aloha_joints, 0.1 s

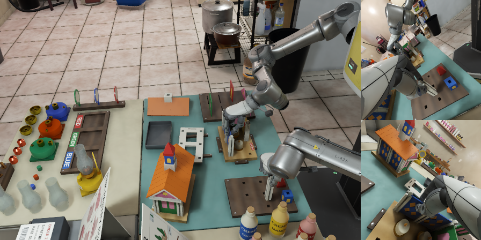R joints 56 23 -73 108 13 -93 89, 620 37 110, 15 0 -99, 99 -1 15, 0, tips 17 42 133, 18 60 136, 7 49 68, -11 46 60. L joints 37 74 -38 112 109 -68 -54, 532 321 137, 0 0 -100, 0 100 0, 4, tips 16 -36 134, 17 -65 136, 7 -49 68, -11 -47 60. Torso joints 710. Base. Camera 843 1014 1008, -2 -77 -64, -100 6 -5
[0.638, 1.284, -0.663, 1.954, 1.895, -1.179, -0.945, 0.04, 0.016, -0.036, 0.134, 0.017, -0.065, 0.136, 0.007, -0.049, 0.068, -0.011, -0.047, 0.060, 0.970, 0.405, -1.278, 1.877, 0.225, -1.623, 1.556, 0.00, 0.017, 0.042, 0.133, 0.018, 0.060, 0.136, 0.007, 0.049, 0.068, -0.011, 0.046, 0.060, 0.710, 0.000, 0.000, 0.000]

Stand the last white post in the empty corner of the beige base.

[0.687, 1.223, -0.696, 2.025, 1.812, -1.155, -0.793, 0.00, 0.018, -0.055, 0.127, 0.020, -0.045, 0.128, 0.007, -0.049, 0.068, -0.011, -0.047, 0.060, 0.977, 0.406, -1.270, 1.884, 0.233, -1.633, 1.551, 0.02, 0.016, 0.037, 0.133, 0.017, 0.066, 0.135, 0.007, 0.049, 0.070, -0.011, 0.045, 0.062, 0.710, 0.000, 0.000, 0.000]
